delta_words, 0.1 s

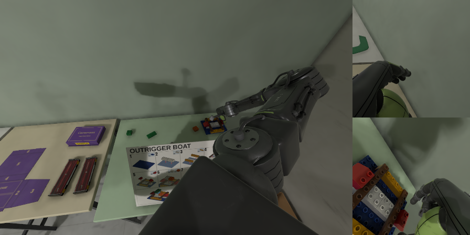R 315 620 582, 35 94 6, -23 2 97, 36, tips 15 12 124, 15 82 125, 6 44 72, -10 41 63, -22 40 56. L -529 133 150, 23 37 90, 97 -3 -23, 96, tips 15 12 123, 21 -106 124, 4 -106 125, -13 -107 122, -28 -104 102. Base. Head -50 46. Camera 689, 0 72 69, 100 0 0

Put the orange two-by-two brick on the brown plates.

R left 33 up 12 near 10 ccw 4 open 1t500500500i500500500m500500502r500501501l501500502 L right 0 tipaway 0 B500500500
